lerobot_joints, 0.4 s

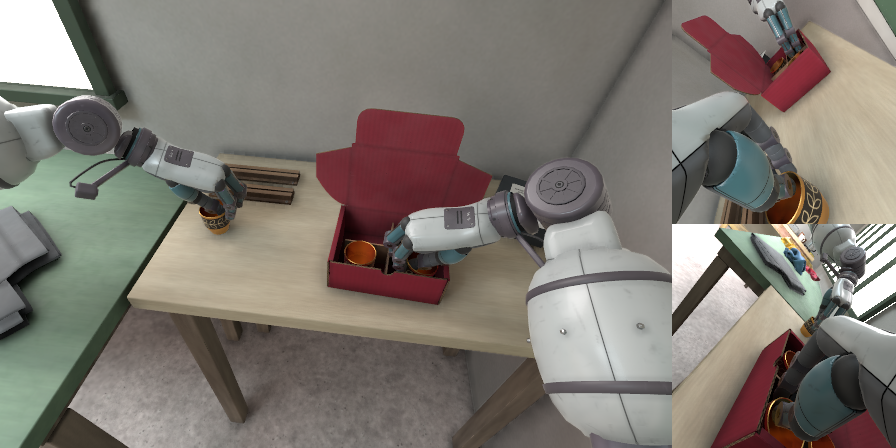R joints 45 31 -19 96 85 -88 -83, 654 -158 60, 18 27 -94, -28 94 22, 0, tips 20 48 153, 28 69 155, 5 68 154. L joints 51 59 -47 110 80 -40 -43, 647 209 56, 30 -10 -95, -32 93 -20, 0, tips 21 -52 153, 30 -67 154, 6 -67 154. Torso joints 495. Base. Camera 251 -167 522, 67 24 -70, 37 -93 3
{"right_j1.pos": 45.4, "right_j2.pos": 30.8, "right_j3.pos": -18.5, "right_j4.pos": 95.8, "right_j5.pos": 85.2, "right_j6.pos": -88.1, "right_j7.pos": -82.5, "right_grip.pos": 0, "right_thumb_x.pos": 20.2, "right_thumb_y.pos": 48.1, "right_thumb_z.pos": 152.6, "right_index_x.pos": 27.5, "right_index_y.pos": 68.7, "right_index_z.pos": 154.7, "right_middle_x.pos": 5.3, "right_middle_y.pos": 68.1, "right_middle_z.pos": 154.4, "left_j1.pos": 50.9, "left_j2.pos": 59.3, "left_j3.pos": -47.0, "left_j4.pos": 110.4, "left_j5.pos": 79.8, "left_j6.pos": -40.0, "left_j7.pos": -43.1, "left_grip.pos": 0, "left_thumb_x.pos": 21.3, "left_thumb_y.pos": -51.6, "left_thumb_z.pos": 152.8, "left_index_x.pos": 30.0, "left_index_y.pos": -67.1, "left_index_z.pos": 154.1, "left_middle_x.pos": 6.0, "left_middle_y.pos": -67.2, "left_middle_z.pos": 154.2, "t1.pos": 494.7, "forward.pos": 0.0, "left.pos": 0.0, "turn_left.pos": 0.0}

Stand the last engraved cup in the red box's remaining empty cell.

{"right_j1.pos": 45.4, "right_j2.pos": 30.8, "right_j3.pos": -18.5, "right_j4.pos": 95.8, "right_j5.pos": 85.2, "right_j6.pos": -88.1, "right_j7.pos": -82.5, "right_grip.pos": 13, "right_thumb_x.pos": 21.6, "right_thumb_y.pos": 39.5, "right_thumb_z.pos": 152.7, "right_index_x.pos": 28.4, "right_index_y.pos": 77.1, "right_index_z.pos": 153.7, "right_middle_x.pos": 5.6, "right_middle_y.pos": 76.4, "right_middle_z.pos": 153.4, "left_j1.pos": 50.9, "left_j2.pos": 59.3, "left_j3.pos": -47.0, "left_j4.pos": 110.4, "left_j5.pos": 79.8, "left_j6.pos": -40.0, "left_j7.pos": -43.1, "left_grip.pos": 0, "left_thumb_x.pos": 25.4, "left_thumb_y.pos": -78.8, "left_thumb_z.pos": 140.1, "left_index_x.pos": 28.7, "left_index_y.pos": -50.0, "left_index_z.pos": 146.0, "left_middle_x.pos": 7.0, "left_middle_y.pos": -56.2, "left_middle_z.pos": 149.2, "t1.pos": 494.8, "forward.pos": 0.0, "left.pos": -0.1, "turn_left.pos": 0.0}
